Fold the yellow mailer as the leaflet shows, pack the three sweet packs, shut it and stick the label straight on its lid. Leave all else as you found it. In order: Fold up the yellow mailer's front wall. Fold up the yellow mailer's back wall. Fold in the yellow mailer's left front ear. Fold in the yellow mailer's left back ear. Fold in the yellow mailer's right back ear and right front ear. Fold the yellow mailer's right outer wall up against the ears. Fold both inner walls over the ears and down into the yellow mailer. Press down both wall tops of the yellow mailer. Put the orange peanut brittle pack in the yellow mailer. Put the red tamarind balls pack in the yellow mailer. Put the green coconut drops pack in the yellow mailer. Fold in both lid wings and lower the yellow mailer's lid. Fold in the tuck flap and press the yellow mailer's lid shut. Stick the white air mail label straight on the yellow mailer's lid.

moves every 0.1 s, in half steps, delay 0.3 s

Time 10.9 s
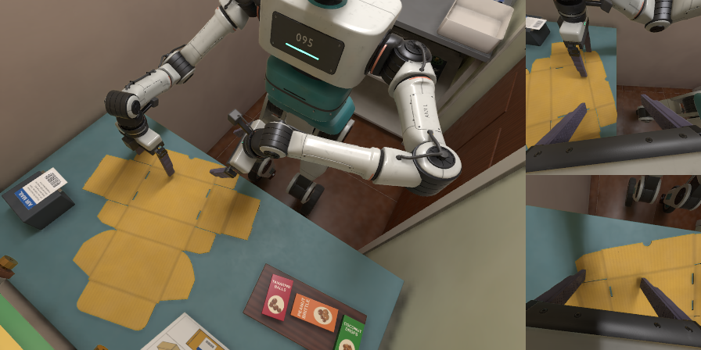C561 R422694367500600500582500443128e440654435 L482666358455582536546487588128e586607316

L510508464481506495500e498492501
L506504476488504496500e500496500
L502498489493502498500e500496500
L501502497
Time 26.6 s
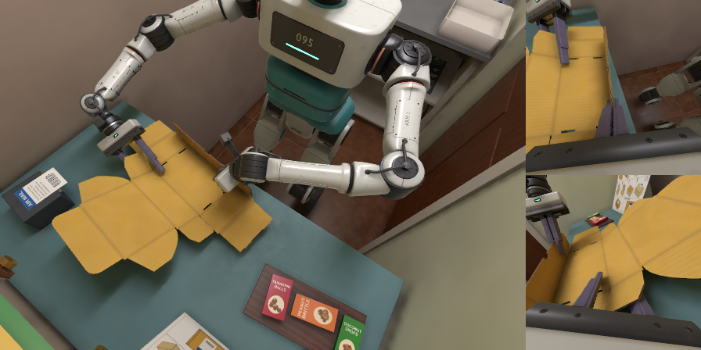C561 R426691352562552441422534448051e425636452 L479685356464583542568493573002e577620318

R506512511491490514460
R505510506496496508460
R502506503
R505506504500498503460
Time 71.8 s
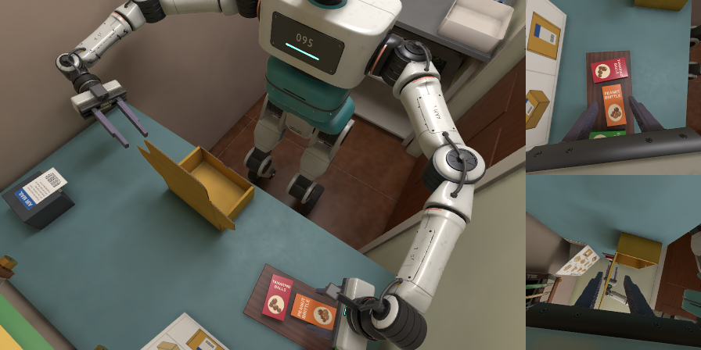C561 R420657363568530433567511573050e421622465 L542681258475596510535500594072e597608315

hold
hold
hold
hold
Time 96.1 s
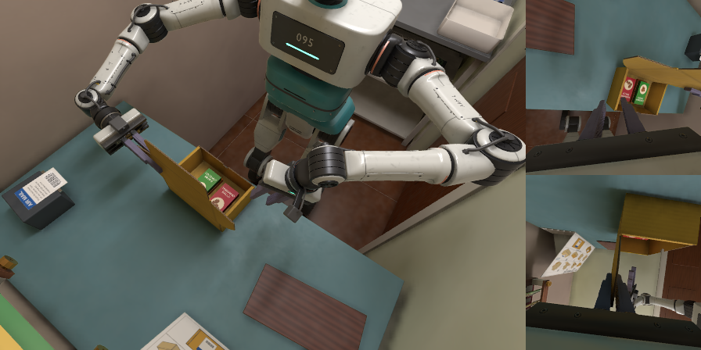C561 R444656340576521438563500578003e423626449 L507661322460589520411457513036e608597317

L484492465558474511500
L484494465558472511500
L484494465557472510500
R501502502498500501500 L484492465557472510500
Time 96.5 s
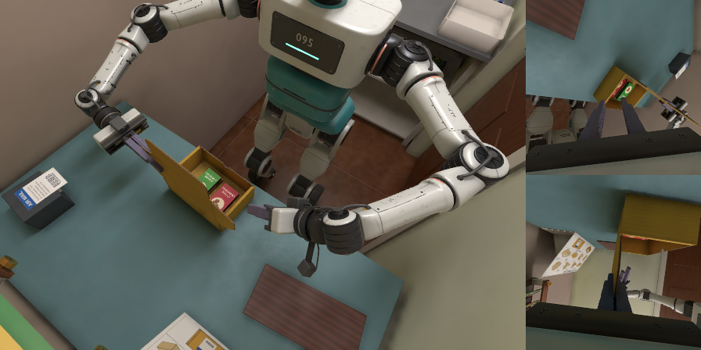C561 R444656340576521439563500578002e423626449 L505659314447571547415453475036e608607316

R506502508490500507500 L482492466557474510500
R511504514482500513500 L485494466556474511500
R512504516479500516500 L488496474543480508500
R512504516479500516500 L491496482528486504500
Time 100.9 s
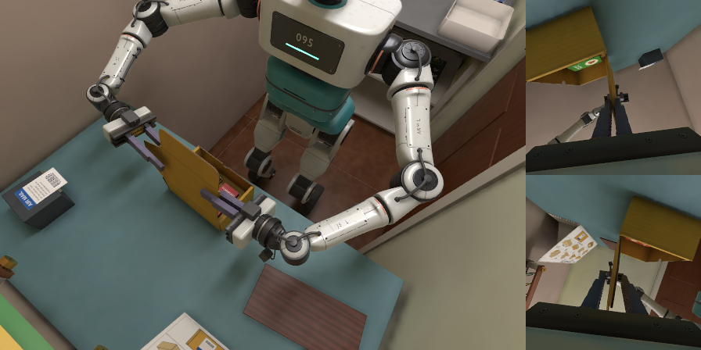C561 R447656344573520435561521576036e422627457 L472655325422520559438480424008e591627317

R418498564
R413496561
R425492527
R442486469
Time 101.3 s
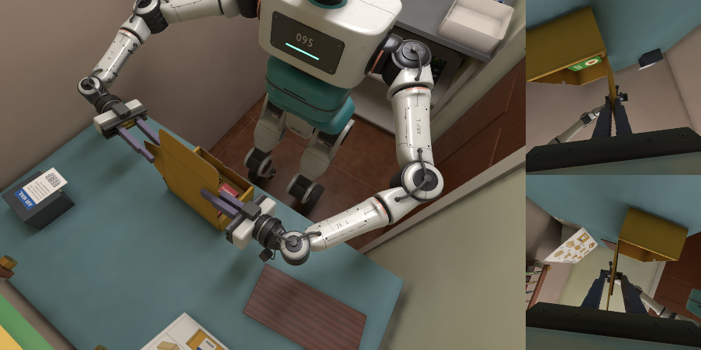C561 R437656352573520435562521576036e422626461 L472655325422520559438480424008e591627317

R484490442
R540498453
R568504487
R567508520
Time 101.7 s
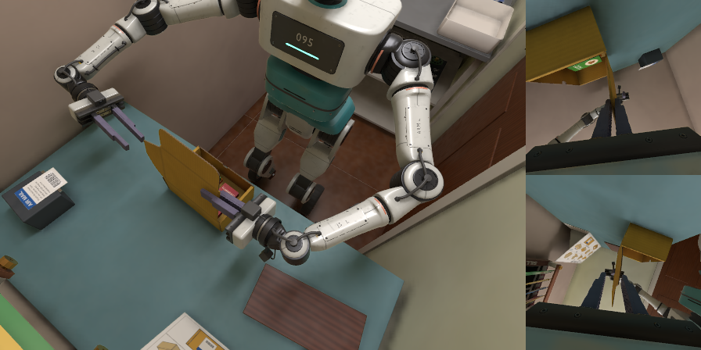C561 R420654357573520435562521576036e422626454 L472655325422520559438480424008e591627317

R565510516
R571506481
R574500452e499498486
R571498441
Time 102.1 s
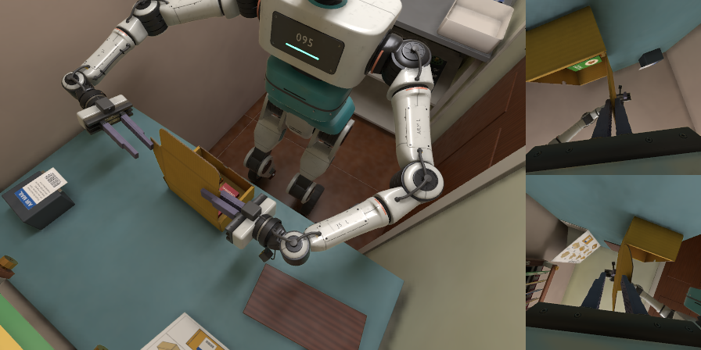C561 R431655354573521435562521576036e422626459 L472655325422520559437479425008e591627317

R559498448
R547500462
R528500477
R510500490
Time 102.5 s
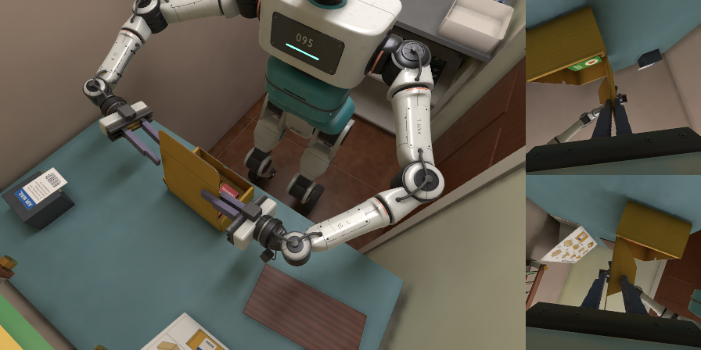C561 R445655347573521435561521576036e422626459 L472655325421520558438480424008e591627317

hold
hold
R499500498500500500464
hold
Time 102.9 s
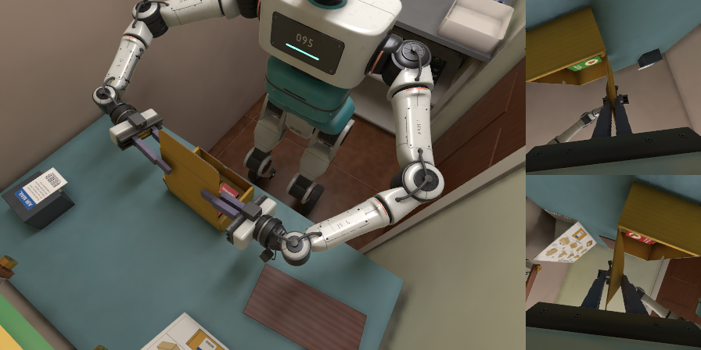C561 R452655341573521435561521576036e422627456 L472655325421520558438480424008e591627317

hold
hold
R500500500
hold
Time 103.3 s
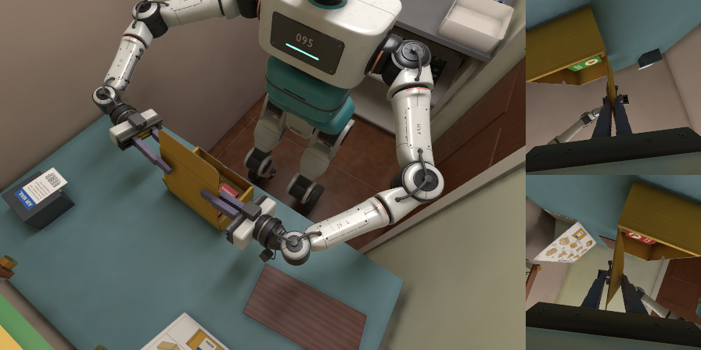C561 R452655341574521436561521576026e422627456 L472655325421520558439479424008e591627317

hold
hold
R502496499494504505500 L503496500494496505500
R506492498487502510500 L504492499486496511500
R504492492482502513500 L504492495482496513500
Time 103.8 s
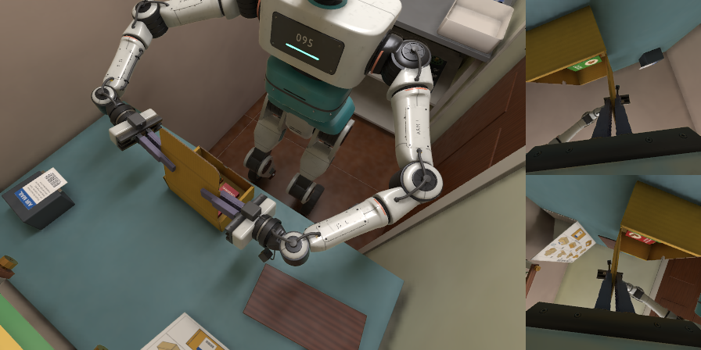C561 R452655341574521436560521577009e422627455 L472655325422520559437479425008e591627317

R502498486482502513500 L503498488482494513500
R500504477483500510500 L500504480484494512500
R497506470483500510500 L497506472484494512500
R496508465481500512500 L497508470482492513500
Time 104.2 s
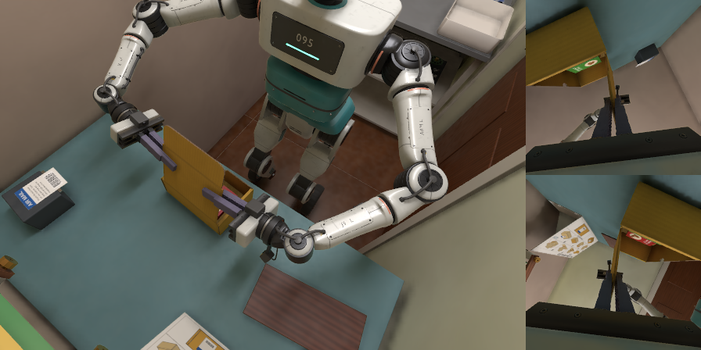C561 R453654341573520435558533575009e422627456 L473654325420520557440468427008e594627317

R495508464481498512500 L496508468482492513500
R494508459483498510500 L495508464482492513500
R494508459483500510500 L494508462484492512500
R493510460482500509500 L494510465484492512500
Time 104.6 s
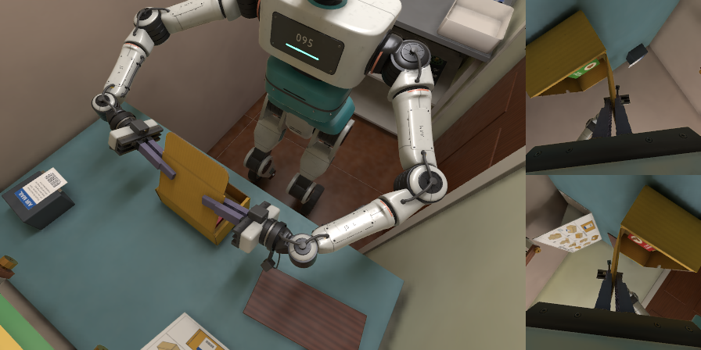C561 R453656334574519435551547572009e423630451 L473656319417519552446454430008e595629318

R493510460482498509500 L494510465482492513500
R494510462480498510500 L493510468482492513500
R496510468480500510500 L496512471482494513500
R496514475482500509500 L496514478484494512500
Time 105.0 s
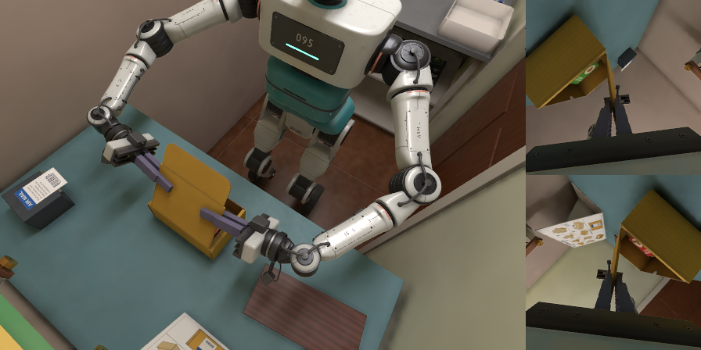C561 R451658326574518435544559567008e427632440 L472658311413517547453441435008e593632319

R497518480482500509500 L497518482484494512500
R500524487482502509500 L499524488482496513500
R502524493482502509500 L500524497484496512500
R500516497 L500516500492496509500
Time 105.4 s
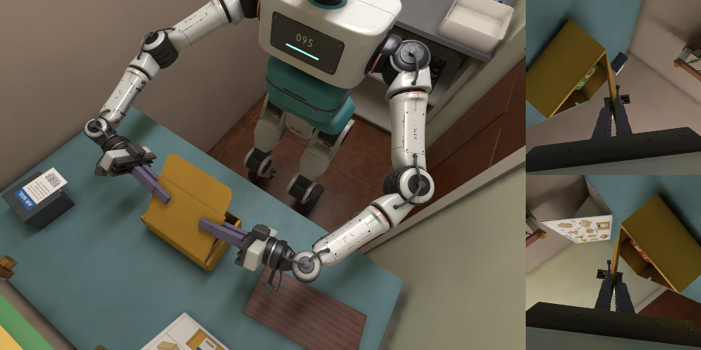C561 R450661320575516435537571560008e431635431 L471661306411515542460429442008e592635320

R500504497
hold
hold
R499500498498502497526
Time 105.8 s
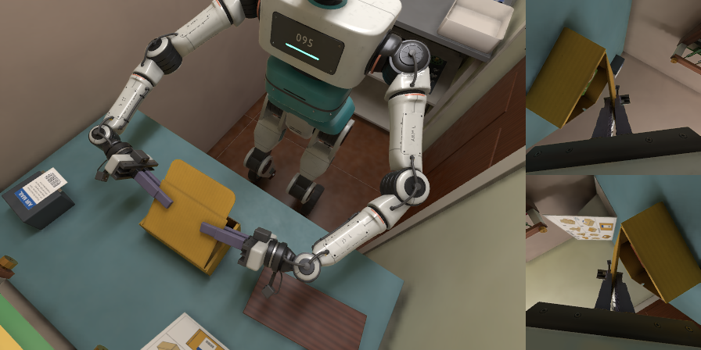C561 R450665319574514434532579553008e434638428 L472665305409514540466421449008e592639321

hold
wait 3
R502500499499502498500
R492498506
R476496518
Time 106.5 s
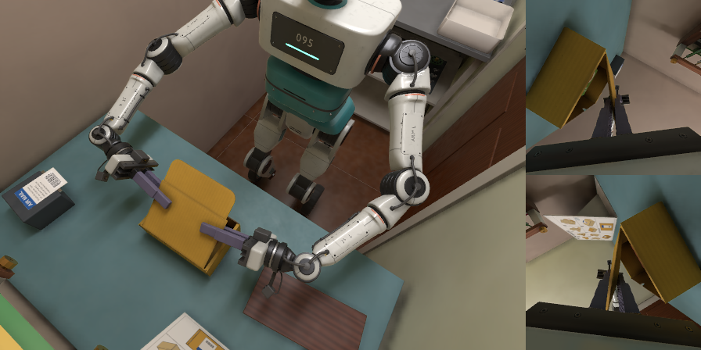C561 R450665319574514434532579553030e434638428 L471665305409514539466421448008e592639321

R450490537
R426486558
R426476561508502504540
R450460547523506508540
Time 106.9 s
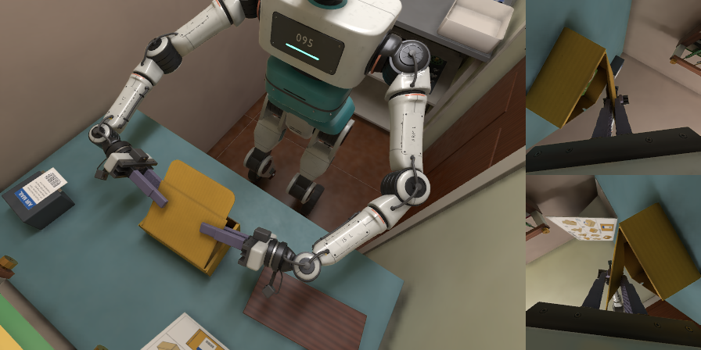C561 R448665320574513433533579552035e433638429 L471665304409514539466421448008e592639321

R477442532537510512540
R494432522546514515540
R507428512550518517524
R516434505553518518500
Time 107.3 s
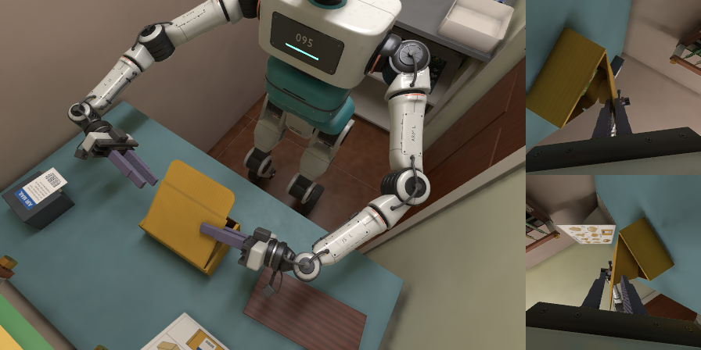C561 R434659332571520433532575557045e427632439 L471665305409514539466421449008e592639321

R536448488552518513500
R562470466549520508500e516416448
R583486450548522507500e529424423
R591492444546524505500e543436405
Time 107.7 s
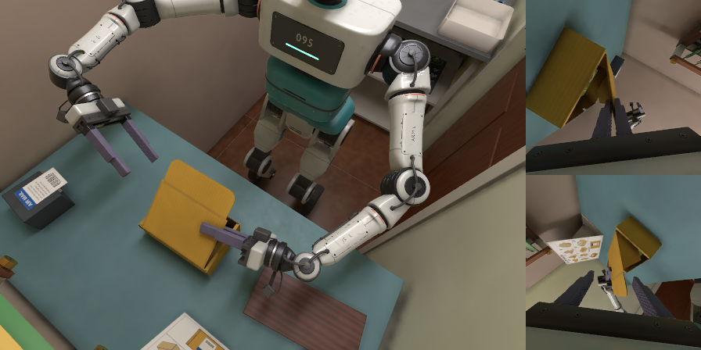C561 R435644335559553438533554577091e421612447 L471665305409514539466421449008e592639321

R592496443544524505500e559442398
R591500444541522504500
R579514455532516503500
R560542470517508502500
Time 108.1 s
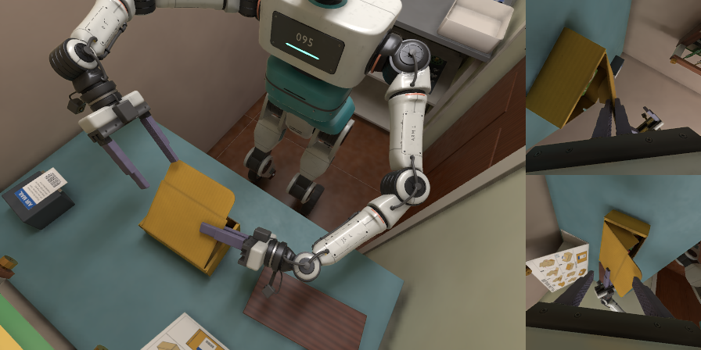C561 R451639326546576454544526586091e427595431 L471665305409514539466421449008e592639321

R540562483
R525566496
R513566500
R502570493
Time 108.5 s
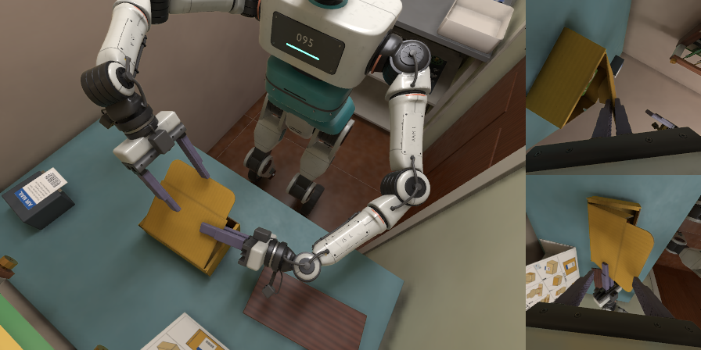C561 R468643316539587468553507584091e441589413 L471665305409513539466421449008e592639321

R490568480
R480560467498502501500
R477544462
R479526466
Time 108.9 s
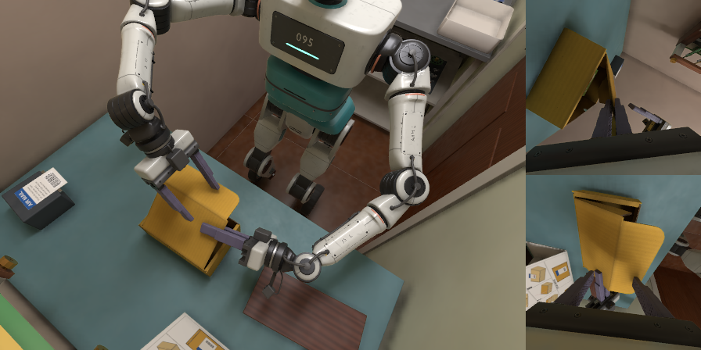C561 R472657316539587469553506585091e440596412 L472665304409514539467420450008e592639321

R486518475 L500502507498500504500
R493520488 L503508510490500510500
R499522496 L504514512484502512500
R500522500 L504514512482502513500
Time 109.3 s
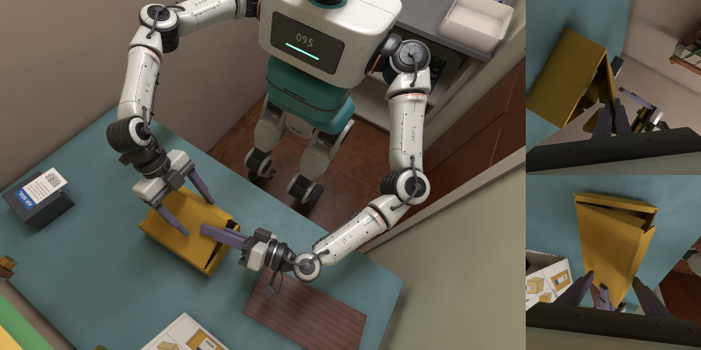C561 R468666310539587470553506584091e445602405 L471665304409514539467421449008e592639321

R500518500496502501500 L504516512482502513500
R501510502494502502500 L504516512484502515500
R506500508 L504514512485502514500
R513492520499500498500 L503512510487502510500
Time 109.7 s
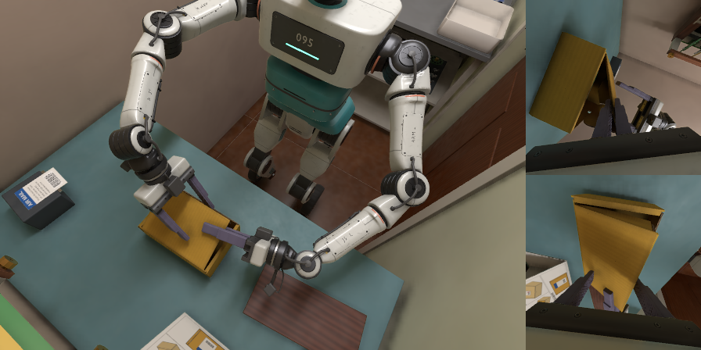C561 R467671309539587469553506584091e446605404 L472668305408512537472414458008e594642323

R515490526502500496500 L503510508490502507500
R514492525 L502506503495502506500
R510498517 L501502502498500504500
R506500508 L500502500
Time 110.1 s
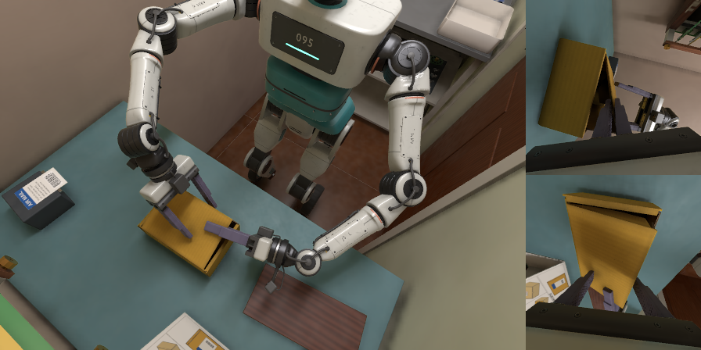C561 R469672311538587467554508584091e442604408 L473671307407509536479407469008e595646324

hold
hold
hold
L500500500501500504518
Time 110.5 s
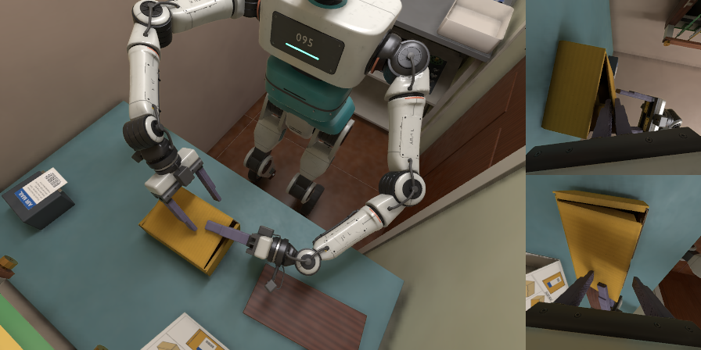C561 R472671315539586468554507584091e439603411 L473671308407509536480406471008e595647325

hold
L500500500501500502500
hold
hold
hold
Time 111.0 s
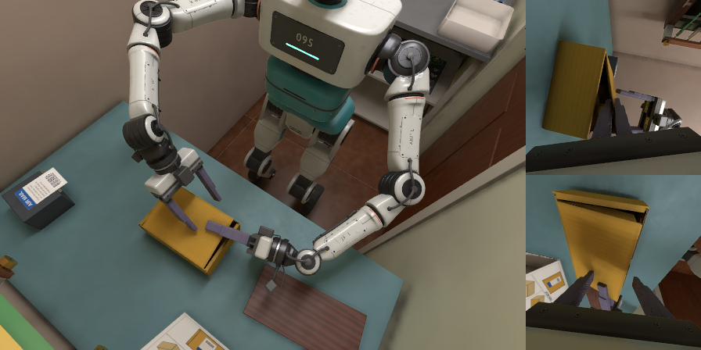C561 R472671315539586468554507584091e439603411 L473671308407508536481406472017e595647325

L502494496501500502514
L510488490
L531494482
L553492470
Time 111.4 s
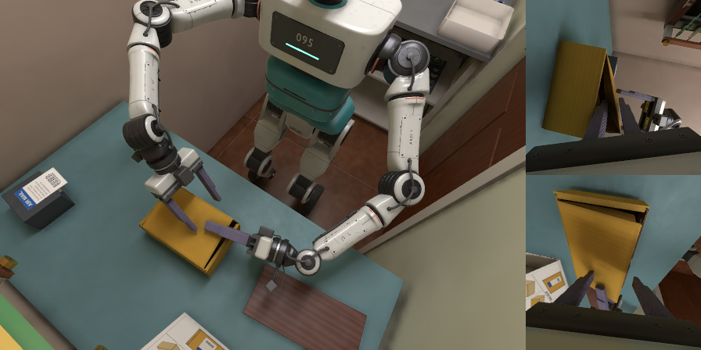C561 R471671315539586468554507584091e439603411 L473671307407507536482406471036e595647325

L564490465
L566492465
L558496471
L540498480
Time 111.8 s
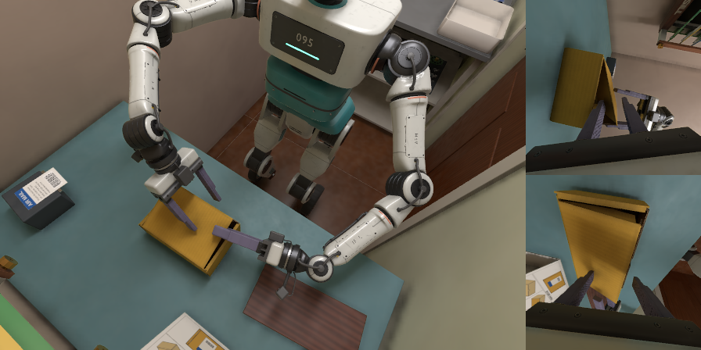C561 R471671315539586468554507584091e439603411 L481669303407507536481406471040e599646324

L522498489
L509498496
hold
hold
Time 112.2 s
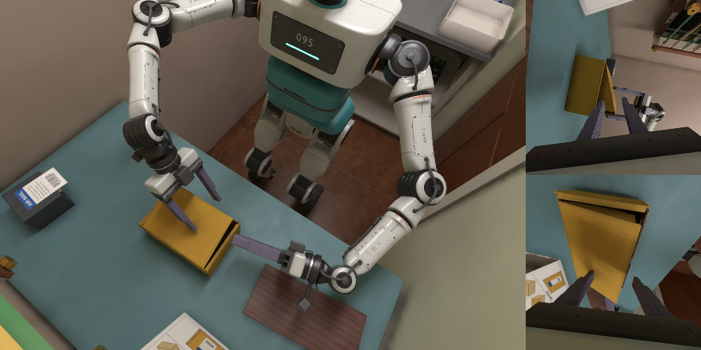C561 R471671315539586468554507584091e439603411 L492668297407507536482406471040e606644324

hold
R498518507504498499500 L502496496499496488500
R497534510506498498500 L506492491495494474500
R496538508505500496500 L512488486492490456500
R496530505 L514486482488488444480
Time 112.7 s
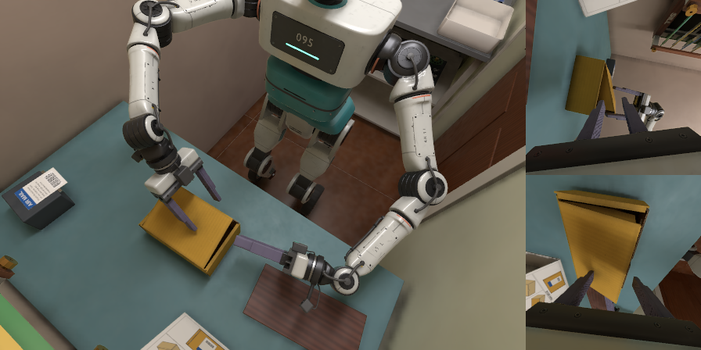C561 R471671315539586468554507584091e439603411 L493668297407507536482406471040e607644324

R497524502 L512484479474494449500
R497522502 L501486482460504463500e488422481
R498516501503500500500 L489490486448516477500e480442487
R498512501 L480494487439526489500e476464491
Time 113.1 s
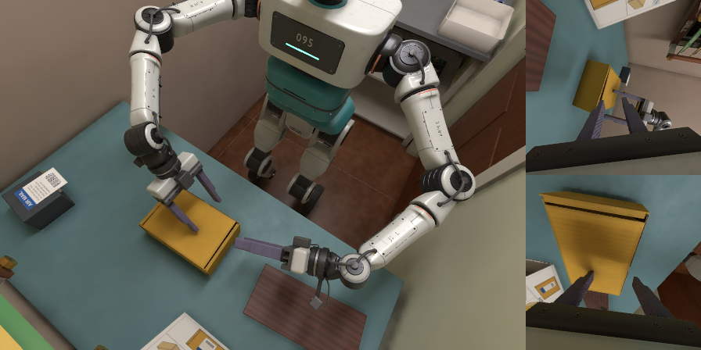C561 R471677317541586470553504585091e439606411 L495665294411537529456414474040e614629320

R497502502 L475496486432532493500e478474494
R497486502501500502500 L473496488432532496500e481474494
R490460503500502503500 L473494490432534496500e482478496
R480436503496502505460 L476490491432534496500
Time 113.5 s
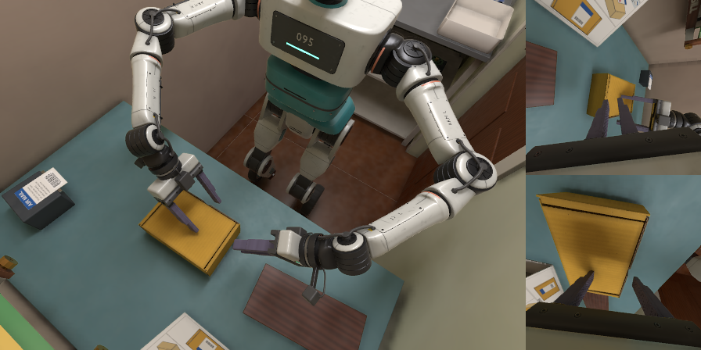C561 R471679317540586470553505585090e439607411 L494662291423562517440421512020e610616317

R449446516497500510460 L476492491432532496500
R416468528498502514460 L477494490434532495500
R396480535498502517500 L476494491434532495500
R390484537499502518461 L476492491436532495500
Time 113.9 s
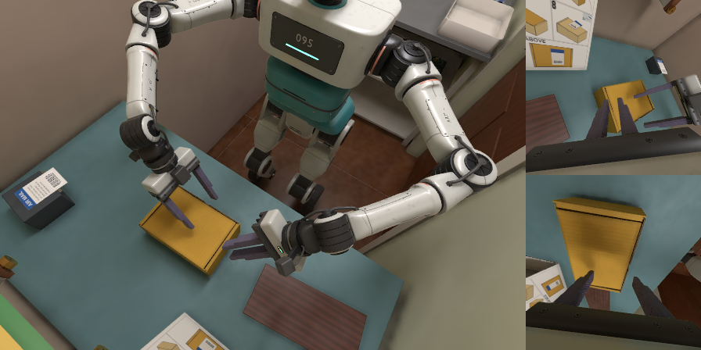C561 R468671317538587468554507584091e438602413 L488661288428569501447444564020e606611316

R389486539500502520500 L482494493450524497500
R388486537500502520500 L490496493469514498500
R389486539499502518500e484484535 L495500496484508499500
R395486537499502518500e487484532 L498500501
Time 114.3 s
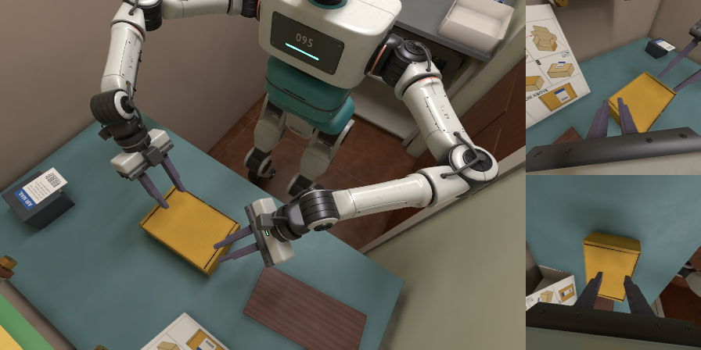C561 R447665324527590467553515583051e432598422 L482660286429568484466487593020e603608316

R420490527499502516500
R449494516500502510500
R475498506
R494500502
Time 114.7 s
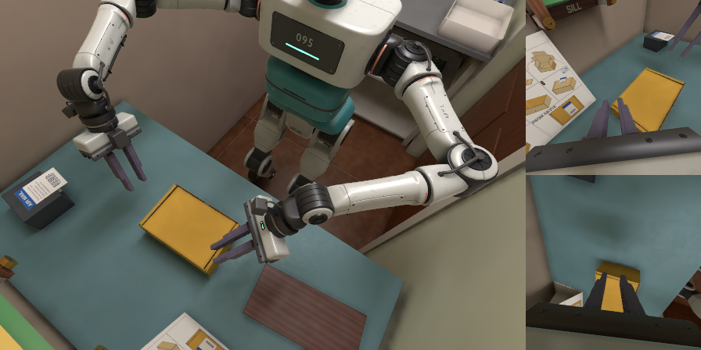C561 R423662333513593465552523582030e428594430 L481659286428566479474502596020e603607316

hold
hold
R500500500
hold
